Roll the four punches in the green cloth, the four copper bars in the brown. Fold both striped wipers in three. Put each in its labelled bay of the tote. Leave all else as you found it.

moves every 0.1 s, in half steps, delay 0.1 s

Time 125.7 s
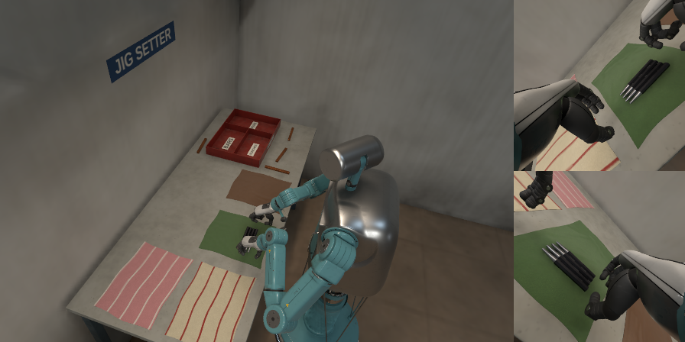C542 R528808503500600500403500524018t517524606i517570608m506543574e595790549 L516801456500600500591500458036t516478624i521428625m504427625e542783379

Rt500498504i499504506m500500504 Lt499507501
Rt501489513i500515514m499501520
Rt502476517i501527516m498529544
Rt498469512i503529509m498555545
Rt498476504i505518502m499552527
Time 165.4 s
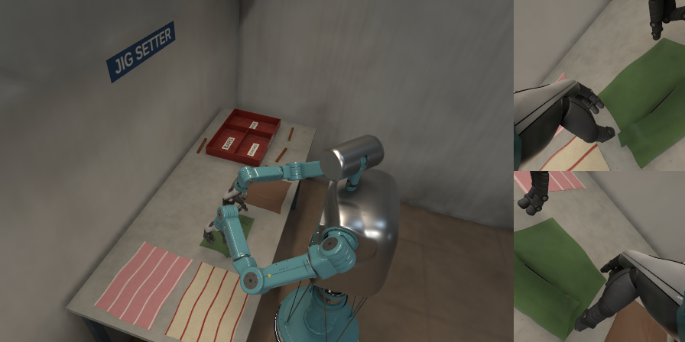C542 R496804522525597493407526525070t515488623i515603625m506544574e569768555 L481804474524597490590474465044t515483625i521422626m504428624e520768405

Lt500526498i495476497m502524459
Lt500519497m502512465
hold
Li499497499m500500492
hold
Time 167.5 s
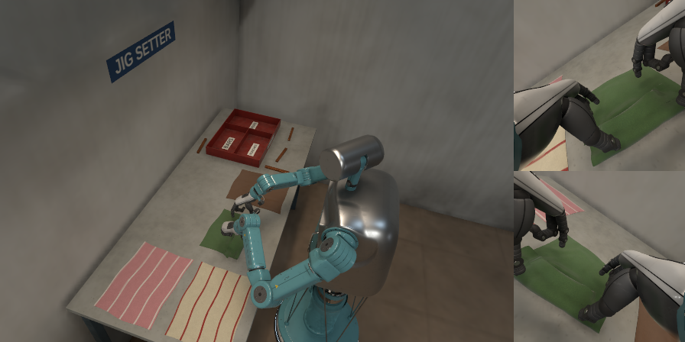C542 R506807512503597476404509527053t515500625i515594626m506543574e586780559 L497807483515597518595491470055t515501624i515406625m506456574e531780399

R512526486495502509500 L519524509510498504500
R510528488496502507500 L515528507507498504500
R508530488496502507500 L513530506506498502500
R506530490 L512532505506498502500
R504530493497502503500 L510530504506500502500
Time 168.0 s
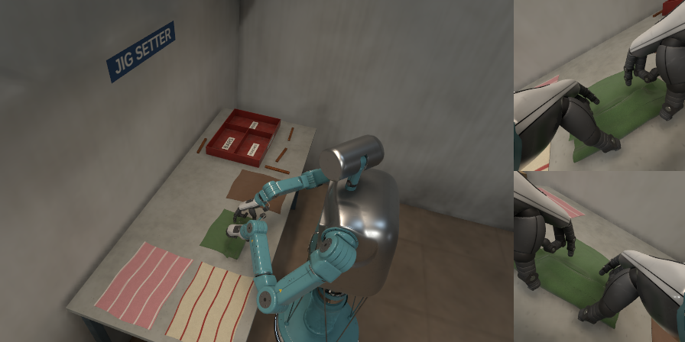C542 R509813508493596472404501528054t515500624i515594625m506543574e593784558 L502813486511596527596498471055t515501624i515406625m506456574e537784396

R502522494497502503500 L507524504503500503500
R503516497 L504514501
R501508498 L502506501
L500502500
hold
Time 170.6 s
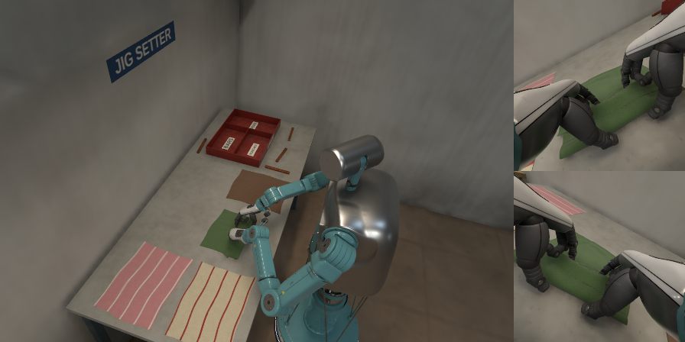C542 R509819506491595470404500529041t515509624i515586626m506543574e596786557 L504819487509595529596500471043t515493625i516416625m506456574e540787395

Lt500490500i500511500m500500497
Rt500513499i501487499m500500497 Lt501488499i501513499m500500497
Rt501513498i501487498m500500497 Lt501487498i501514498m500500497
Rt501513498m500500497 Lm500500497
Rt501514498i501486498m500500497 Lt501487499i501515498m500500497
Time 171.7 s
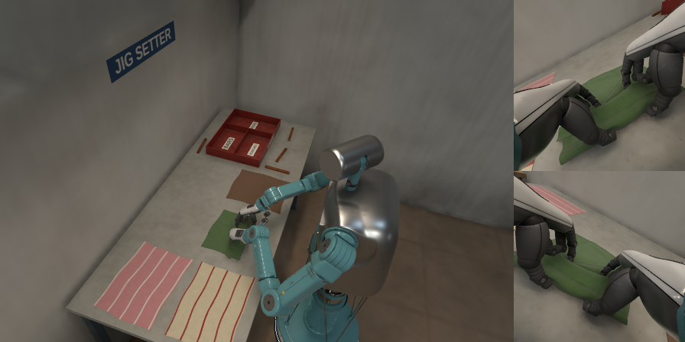C542 R510819506491595470404500529034t515514624i515581625m506544564e596786557 L504819487509595529596500471035t515488624i515421625m506456564e540787395

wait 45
Rt501520497i502480497 L500498500t501480497i502521496
R500498500t501522496i502478496 Lt501478497i502523496
Rt501522496 L500496500t501477496
R500498500t501522496i502478496
R500498500 L501498498t501477496i502523495
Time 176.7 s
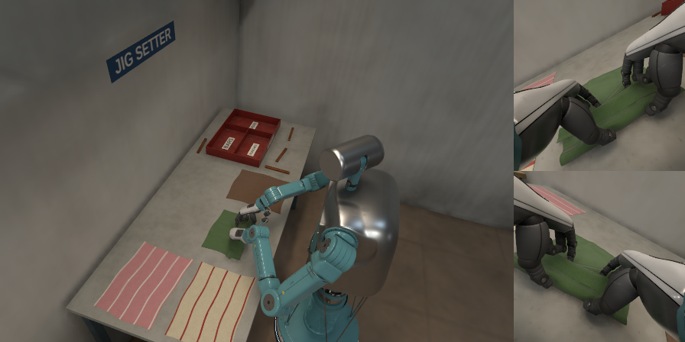C542 R509819506491595470404500529031t516516624i516580625m506545563e596786557 L503819487509595530596500471032t515486624i515422625m506455563e540787395

Ri502478496
R502498501 L500500500i503523495
Rt501521496 L501504498500500500500t500479496i503523495
R502502501i501478496 L501502498i503523495
Lt500482497i502521496
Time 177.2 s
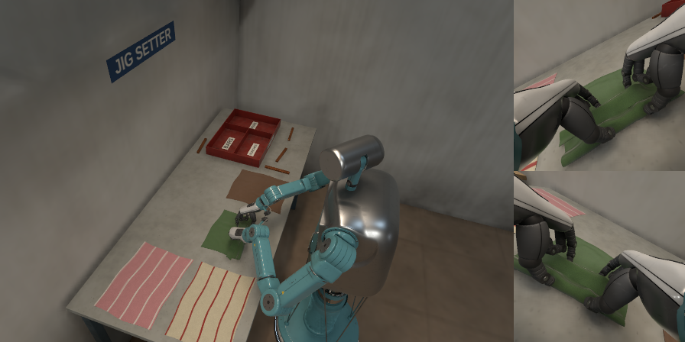C542 R509817506491595470404500529026t517520624i516578625m506545563e595786557 L503817487509595530596500472028t516482624i515424625m506455563e540786395

Rt500516497i501481497 L503508500t500485498i502518497
R499502502500500500500t500511498i501489499m500500501 L499502502500500500500t500491499i501510499m500500501
Rt499502500i500499501m500500502 Lt499499500i500501500m500500503
Rm500499504 Lt499499500i500502500m500501504
R501502498t499501500i500499500m500499504 Lt499498500m500501504
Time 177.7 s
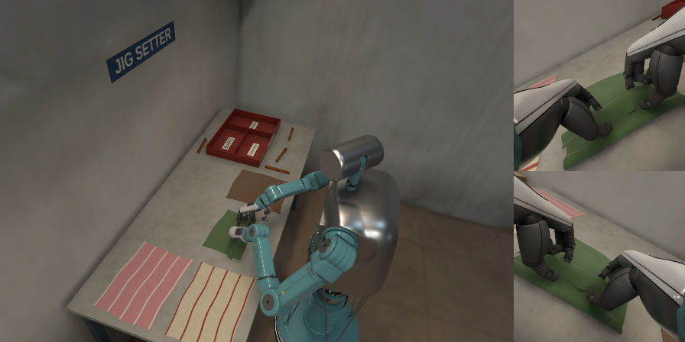C542 R509816507490595470404499529010t517530623i516566624m506545564e595786557 L503816487508595531596501471013t516473623i516436624m506456565e540786395

Ri500497499m500499504
Rt499501500 Lt500497500i500503500m500500502
Ri500497500
Rt499501500 Lt500496500i500504500
L501504498
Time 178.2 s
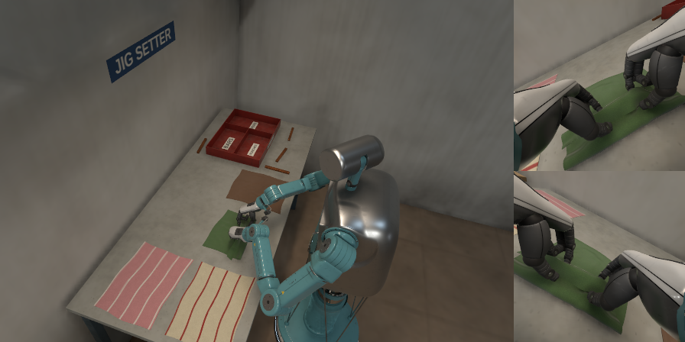C542 R509816507490595470404499529009t516531623i516566625m506543569e595786557 L503816487508595531596501471011t516473624i516437625m506456569e540786395

Rt499502500i500496499 Lt499495499i500505499m500500499
R503502500 L504504498t499494499i500506499
R504502498 Lm500499498
R504502498 L504504498
R504502498t500503500m500501499 L504502498t500498499i500504499
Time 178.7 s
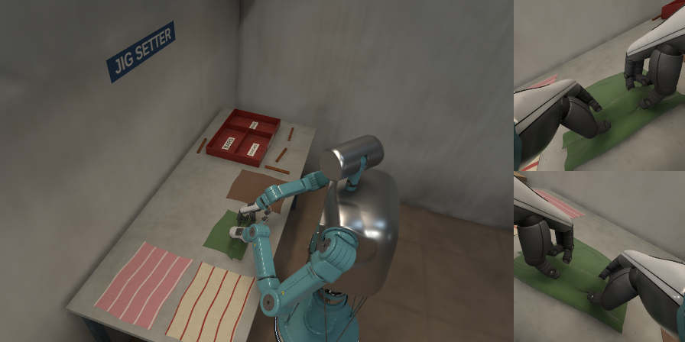C542 R510816506490595470404499529008t516531623i516565624m506543569e596786557 L503816487508595531596501472004t515467623i516441624m506456567e540786395

R504502498 L504502498t500498499
R504502498i500496500 L504502498t500498500
R504502498 L506502500
Rt500503499i500495499 L506502500t500498500
R503502500t500504499i501494499 Li501504499
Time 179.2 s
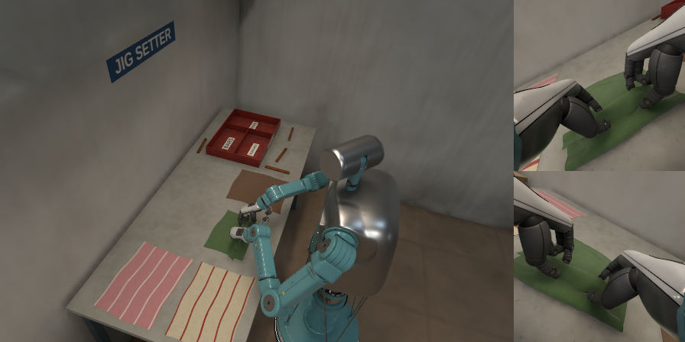C542 R510816506490595470404499529008t516532624i516565625m506544568e596786557 L504816487508595530596501472004t516467623i516441624m506456566e540786395

R503502500 L503502500t500497499
hold
Ri500495499 Li500504499m500500501
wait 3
R500500500 L500498500t500499500i501503499
R499496502t500499500i500499499m500500502 L500494500t500502501i500499500m500501503
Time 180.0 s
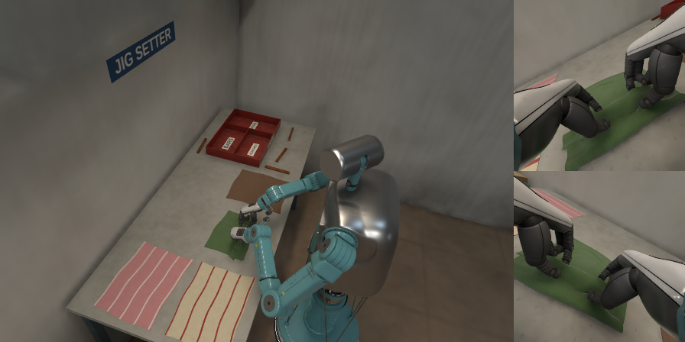C542 R511816506490595470404499529007t516532624i516564625m506544568e596786557 L505816487508595530596501472002t516466623i516441624m506456567e540787394

R497490503501500498500t500493501i500504500m500499505 L497488500497500500500t499508501i499492501m500501504
R497482503504500498500t499494501m500500505 L496482499t500506501i499493501m500500503
R497478503507500498500t499491501i499507501m500500505 L493478499494502500500t500509501i499490501m500500502
R497478503508500497500t500496500i500503500m500500502 L493480496490504502500t500503500i500497500m500500502
R496480505510498495500t500494500i500505500m500500501 L491480495489504504500t500507500i500494500m500500502
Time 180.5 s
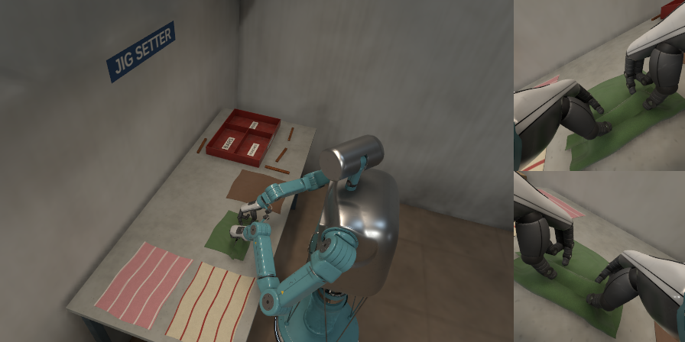C542 R511813507491596473404500529016t515525625i515569625m506544573e594785557 L504813486508596528596500471013t515473624i515434625m506456571e539785396

R493484508511498496500t500499500i500501500 L490484494487502502500t500501500i500499500m500500502
R492486509511500496500t500496500i499504500 L488486492487502502500t500506500i500494500m500500502
R494488510511500496500t500498500 L487488491489504504500t500502500i500498500
R492490512511498496500t500496500i500504500 L485490490492504503500t500505500i500495500
R492492512508498497500t500498500i500502500 L484492488492502503500t500502500i500498500
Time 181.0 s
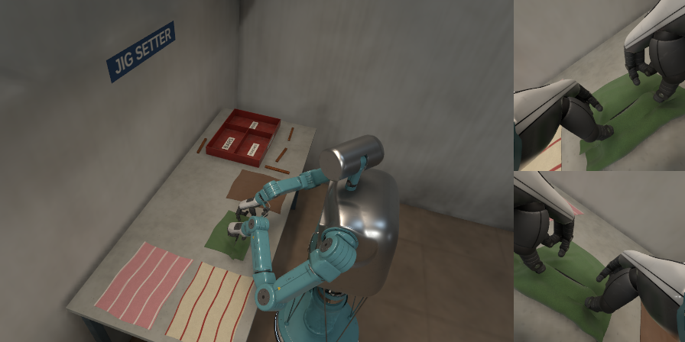C542 R509809509495598482404500529024t515520625i515574625m506543574e589783557 L501809484506598518595500468023t515479624i515427625m506457574e534782398

R494494513507498498500t500497500i500502500 L484494488492502503500t500504500i500496500
R494496513507498498500i500502500 L485494487493502502500t500502500i500498500
R493496515507498498500t500497500i500502500 L483496486493502502500t500503500i500497500
R493496515507498498500i500502500 L483496486493502502500
R493498515507500498500i500502500 L485498487493502502500t500503500i500498500
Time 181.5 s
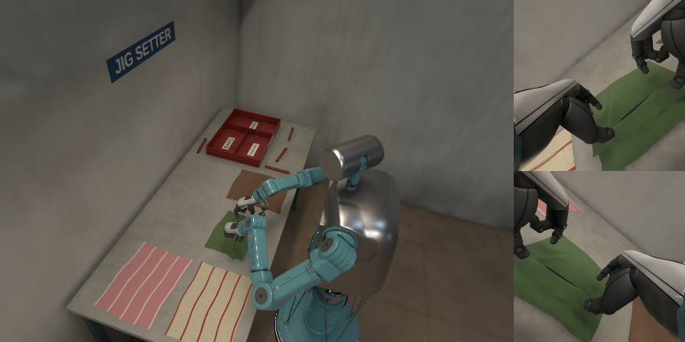C542 R507807513497599488404501527029t515516625i515577625m506543574e586781558 L497807481504599511594500466029t515483624i515423626m506456574e532780397

R494498513507500498500t500498500i500502500 L485498487495502503500i500498500
R494498513506498500500 L485498487495500503500
R494498513504498498500i500501500 L485498487496500502500t501502500
R495500512 L488500490497502500500i500499500
R496500507503500500500t501499500 L492500493497502500500t500501500
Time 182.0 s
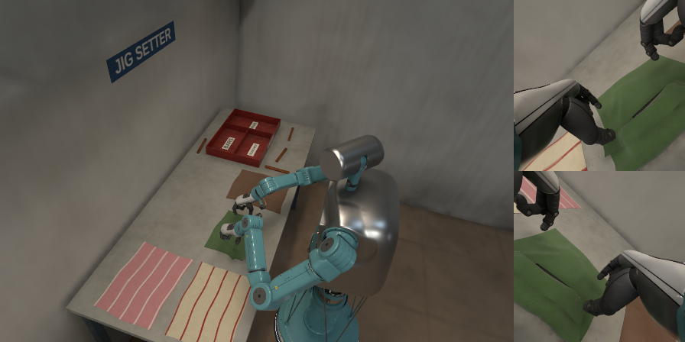C542 R506807517499600494403500526033t514514625i515580625m506543574e584779559 L493807477502600506594500465033t515486624i515420625m506456574e530778396

L497500497
hold
hold
R501500498i500501500 L503500503
R503500497497500500500t500498500i500502500 L505500504503498500500t500502500i500498500
R507500492494500500500 L510502506506498500500
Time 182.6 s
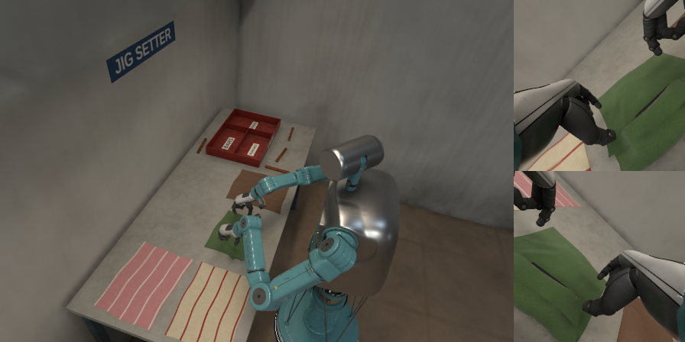C542 R505807517499600495403500526034t515513625i515580625m506543574e584779559 L492807476502600505593499464034t515487624i515420625m506456574e530778396

R509502492493502502500t500498500i500502500 L515502510507496498500t500502500i500498500
R511504491492502503500t500498500i500502500 L518502513508496497500t500502500i500498500e504504501
R509504489490502502500t500498500i500502500 L518504513508496497500t500502500i500498500
R510504488490502502500t500497500i500503500 L516504512508496497500t500503500i500497500
R510506488493502502500 L516506512508496497500
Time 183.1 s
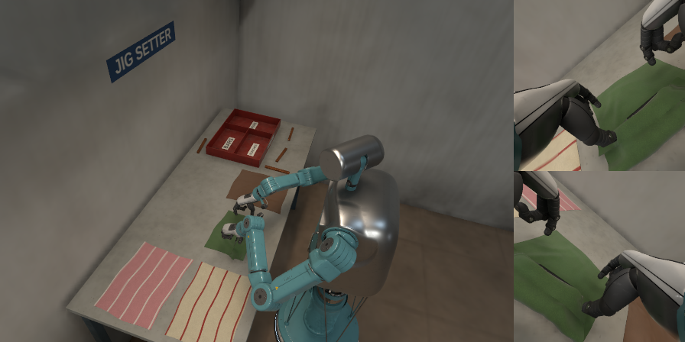C542 R507807515497599489404500527038t515511625i515583625m506543574e587780559 L496807479504599511594500467038t515489624i515417625m506456574e531779396

R509506489493502502500t500497500i500503500 L516506512507496498500t500503500i500497500
R509506489493500502500t500497500 L518508510507498498500
R509508489492500503500t500496500i500503500 L518510510508498497500t500504500i500497500
R509510489492502503500 L515510510510498498500t500503500
R508512488493502502500t500497500i500504500 L516512509508498499500t500504500i500496500
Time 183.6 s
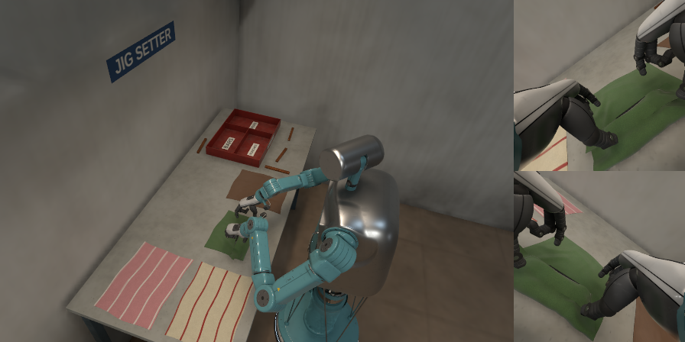C542 R510809512495598482404500528044t515506625i515587625m506543574e591782559 L500809482506598518595500470044t515493624i515413626m506456574e534782396

R508512488493500502500t500497500e511504502 L516512509507498498500
R509512487493500502500t500497500i500503500 L516514509507498498500t500503500i500497500
R509514489493500502500 L515514507507500498500
R506516490495500503500 L513516506507500498500
R505518491495500503500 L510518504506500500500i500499500
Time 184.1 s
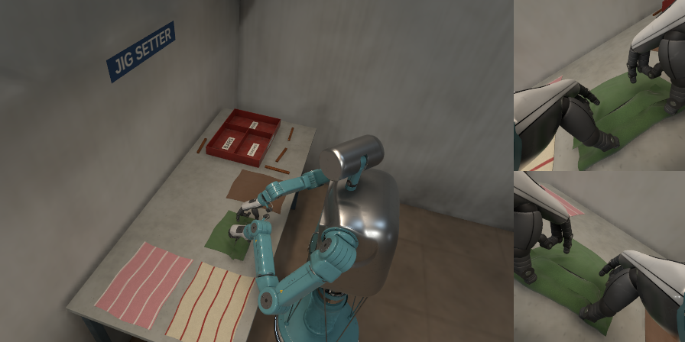C542 R512812509493597476404500528050t515502625i515591625m506543574e594784559 L504812485507597525596500471051t515498624i515409626m506456574e538785395

R505520491495500503500 L510520504506500500500
R505520494496500502500 L509522502
R505522494496500502500 L507522504503500500500
R502520494t500499500i500501500 L507520504503500500500t500501500
R501516496 L507516501503500500500
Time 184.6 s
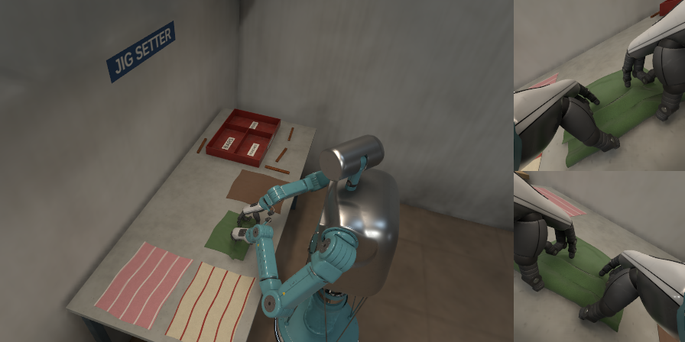C542 R513817506491595471404499528051t515502625i515592625m506543574e598786558 L507817486508596529596501471051t515498624i515408626m506456574e541787394

R500510497499500502500 L503510500
hold
hold
hold
Ri500499500 Lt500499500i500501500
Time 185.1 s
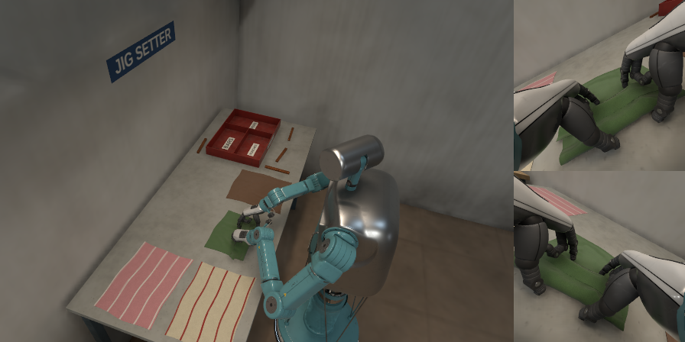C542 R513819506490595471404499528052t515501625i515592625m506543574e599787557 L508820486508595530596501471052t515499624i515408626m506456574e543788393

Rt500504500i501494500m500500499 Lt500494500i500505500m500500499
Rt500501500i500498500m500500501 Lt500499500i500501500m499500500
Rt500502500i500497500m500500501 L497500500t500495500i500504500m500500499
Rt500507500i500493500m500500498 Lt500491500i500509500m500500497
Rt500511500i500489500m500500497 Lt500489500i500510500
R497500500t500499500i500501500m500500501 Lt500501500i500498500m500500501
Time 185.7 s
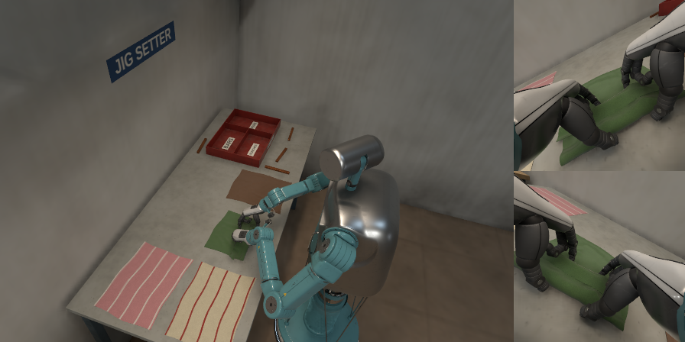C542 R513819506490595471404499529042t515507625i515585625m506544573e599787557 L507820486508595530596501471041t515492625i515416626m506456572e543788394

Rt500497500m500500502 Lm500500503
Lt500506500
Lt500504500
Ri500499500 Lt500499500i500501500
Rt500504500i500494500m500500499 L499500502t500493500i500505500m500500498
Rt500501500i500498500m499500500 Lt500488500i501509500m500500497
